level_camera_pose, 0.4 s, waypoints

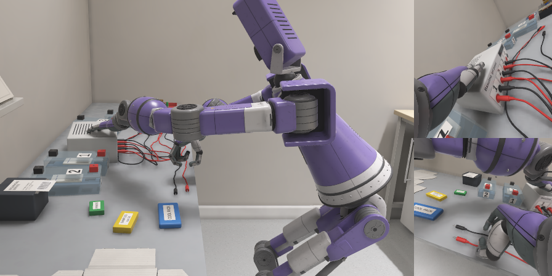R -53 463 1281, 3 91 -42, -100 0 -6, 10, tips 17 29 107, 17 65 108, 6 43 74, -10 41 66. L -339 459 1463, -19 97 17, 71 25 -66, 30, tips 56 -104 75, 27 -143 97, 4 -154 101, -17 -145 97. Base. Camera 518, 1 27 96, 100 -4 0
R487616570503591458400500494010t500500500i500500500m500500500r500500500 L415615616481597517571525434030t500500500i500500500m500500500r500500500 B500500500

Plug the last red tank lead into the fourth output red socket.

R488619566503591458400501494009t499500499m500500499 L416620615490599510572514433015i500503503m500529523r501505505
